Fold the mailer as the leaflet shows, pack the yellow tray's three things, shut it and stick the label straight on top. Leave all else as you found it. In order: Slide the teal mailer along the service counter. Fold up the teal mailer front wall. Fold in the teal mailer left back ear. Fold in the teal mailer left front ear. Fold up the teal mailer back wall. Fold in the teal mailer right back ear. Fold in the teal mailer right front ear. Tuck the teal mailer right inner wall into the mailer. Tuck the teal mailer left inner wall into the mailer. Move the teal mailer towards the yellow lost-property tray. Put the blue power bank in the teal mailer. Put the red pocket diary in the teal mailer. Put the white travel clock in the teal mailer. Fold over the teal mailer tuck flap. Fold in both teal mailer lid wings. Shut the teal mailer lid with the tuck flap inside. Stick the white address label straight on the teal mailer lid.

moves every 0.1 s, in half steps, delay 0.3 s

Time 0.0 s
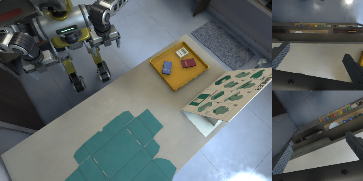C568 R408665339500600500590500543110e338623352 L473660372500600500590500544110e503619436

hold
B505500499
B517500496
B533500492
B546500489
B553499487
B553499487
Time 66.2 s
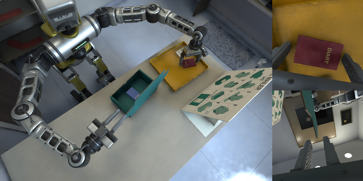C568 R496648289566500575425500566024e400655288 L597708387506597477403500476106e534661441

hold
L500500500500500500494
hold
L500500500500500500494
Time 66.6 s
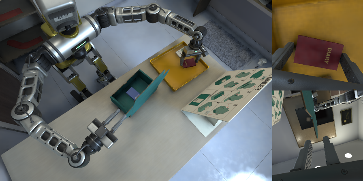C568 R496648289566500575425500566024e400655288 L597708387506597477403500476096e534661441

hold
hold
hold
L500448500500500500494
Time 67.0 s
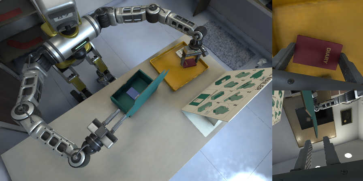C568 R496648289566500575425500566024e400655288 L597708387506597477403500476087e534661441

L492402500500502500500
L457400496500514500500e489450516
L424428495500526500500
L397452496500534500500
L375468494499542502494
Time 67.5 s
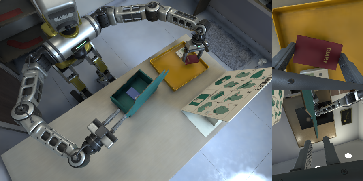C568 R496648289566500575425500566024e400655288 L593693387505597476402500481088e533654441

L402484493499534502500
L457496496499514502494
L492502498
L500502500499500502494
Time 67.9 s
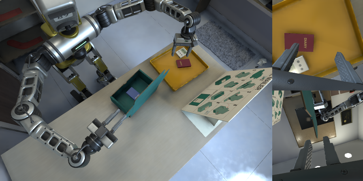C568 R496647289566500575425500566024e400655288 L571685385499597476400501507075e531652455

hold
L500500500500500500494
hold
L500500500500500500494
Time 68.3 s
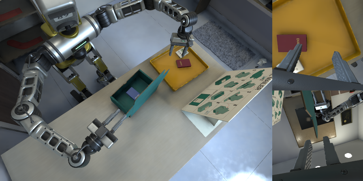C568 R496648289566500575425500566024e400655288 L569685385498597476400500508063e531652455

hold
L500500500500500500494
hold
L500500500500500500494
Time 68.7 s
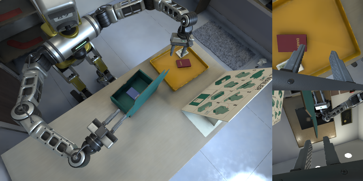C568 R496648289566500575425500566024e400655288 L569685385498597476400500508051e531652455

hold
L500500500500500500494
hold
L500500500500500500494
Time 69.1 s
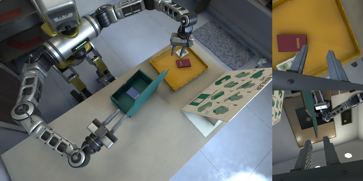C568 R496648289566500575425500566024e400655288 L569685385498597476400500508039e531652455

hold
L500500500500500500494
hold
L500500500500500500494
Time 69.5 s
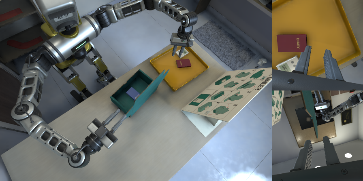C568 R496648289566500575425500566024e400655288 L569685385498597476400500508027e531652455

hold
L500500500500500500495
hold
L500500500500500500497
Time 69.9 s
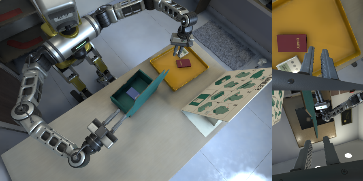C568 R496648289566500575425500566024e400655288 L569685385498597476400500508015e531652455

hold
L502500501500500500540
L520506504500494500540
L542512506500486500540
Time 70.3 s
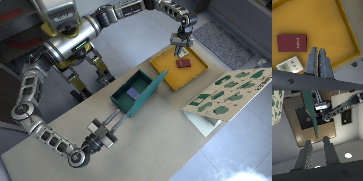C568 R496648289566500575425500566024e400655288 L569685385498597476400500508005e531652455

L554518509500480500540
L554518509500480500540
L556516510500480500523
L554516507501480498500
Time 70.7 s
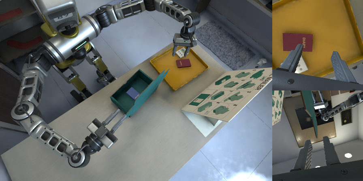C568 R496648289566500575425500566024e400655288 L577687387500597475400500498085e531653453

L536510506501488498500
hold
L502500501
hold
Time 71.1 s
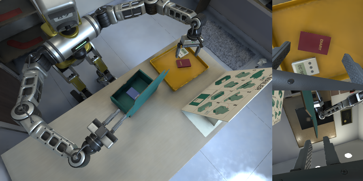C568 R496648289566500575425500566024e400655288 L588690388503597476401500486108e532654447

L500502500
L501528496
L503560490
L505566491
L501550496
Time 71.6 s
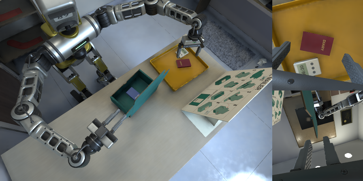C568 R496648289566500575425500566024e400655288 L588690388504597476401500486108e532654447

L498540499
L500540500500498500500
L500526500
L500510500
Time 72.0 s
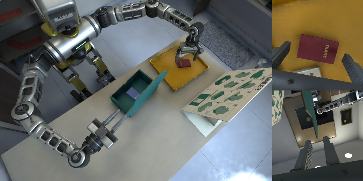C568 R496648289566500575425500566024e400655288 L588704387504597476401500486108e534659449

L500500500
hold
L500498500500500500493
hold
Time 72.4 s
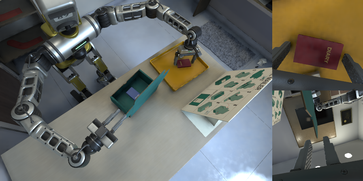C568 R496648289566500575425500566024e400655288 L588708387504597476401500485108e534661449

L500500500500500500493
hold
L500500500500500500493
hold
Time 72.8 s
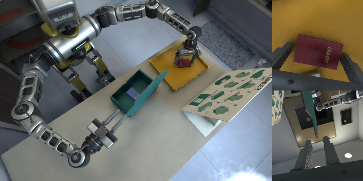C568 R496648289566500575425500566024e400655288 L588708387504597476401500485094e534661449

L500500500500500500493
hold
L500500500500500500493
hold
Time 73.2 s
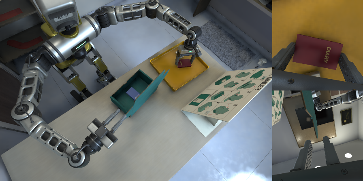C568 R496648289566500575425500566024e400655288 L588708387504597476401500485087e534661449

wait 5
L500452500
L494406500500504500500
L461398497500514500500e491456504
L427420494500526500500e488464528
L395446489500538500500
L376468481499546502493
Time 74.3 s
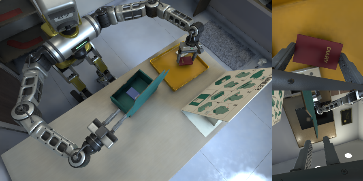C568 R496648289566500575425500566024e400655288 L588698387504597476401500486088e533657448

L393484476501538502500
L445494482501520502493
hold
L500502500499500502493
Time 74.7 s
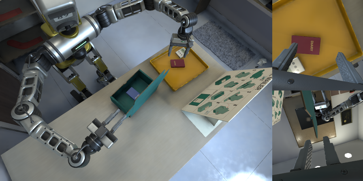C568 R496648289566500575425500566024e400655288 L564685384497597476401501516074e530652456

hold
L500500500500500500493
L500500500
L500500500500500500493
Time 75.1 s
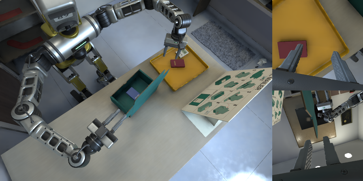C568 R496648289566500575425500566024e400655288 L560684382495597477402500521060e530652456

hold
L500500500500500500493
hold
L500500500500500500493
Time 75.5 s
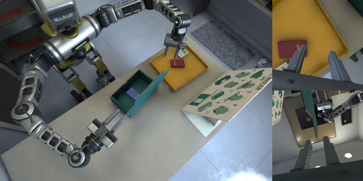C568 R496648289566500575425500566024e400655288 L560684382495597477402500521046e530652456

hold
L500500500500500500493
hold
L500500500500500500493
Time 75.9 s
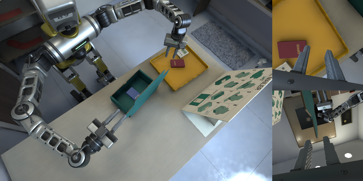C568 R496648289566500575425500566024e400655288 L560684382495597477402500521032e530652456

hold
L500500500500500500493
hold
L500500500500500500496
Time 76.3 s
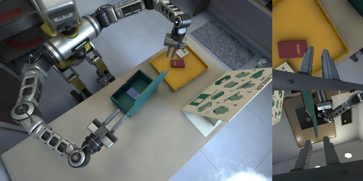C568 R496648289566500575425500566024e400655288 L560684382495597477402500521018e530652456

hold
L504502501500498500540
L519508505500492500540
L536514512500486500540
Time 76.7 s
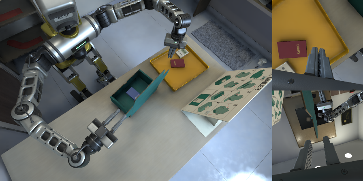C568 R496648289566500575425500566024e400655288 L560684382495597477402500521003e530652456

L544516515500482500540
L544516513500482500540
L544518513500482500528
L542518512500482500500
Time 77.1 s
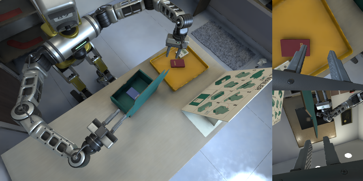C568 R496648289566500575425500566024e400655288 L564686383496597476401500515052e531653456

L538522511500484500500
L531526507501486498500
L520538502
L511550497
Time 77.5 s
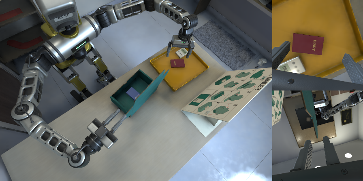C568 R496648289566500575425500566024e400655288 L573690386499597476400499501109e531654455

L504552495
L501550496
L501546498
L500542500
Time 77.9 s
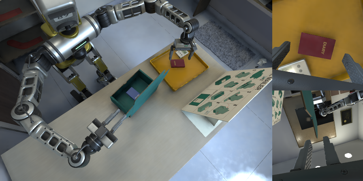C568 R496648289566500575425500566024e400655288 L578698387501597476400500495109e532657455

L500526500
hold
L500504500
hold
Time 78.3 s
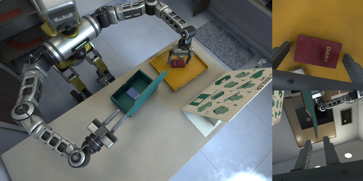C568 R496648289566500575425500566024e400655288 L578708386501597476400500495109e533661456

L500504500500498500493
hold
L499504502500500500493
L499504502500500500493
hold
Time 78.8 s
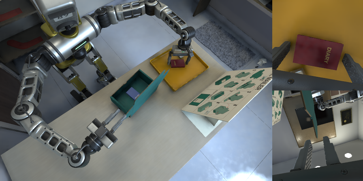C568 R496648289566500575425500566024e400655288 L578709386501597476400500495102e533661456

L500504500500500500493
L500504500500500500493
hold
L500504500502500501493
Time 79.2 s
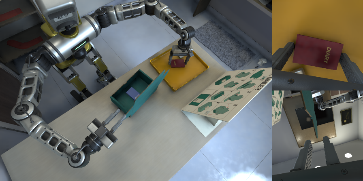C568 R496648289566500575425500566024e400655288 L578709386501597475400500495095e533662456

hold
hold
hold
L500504500500500500493
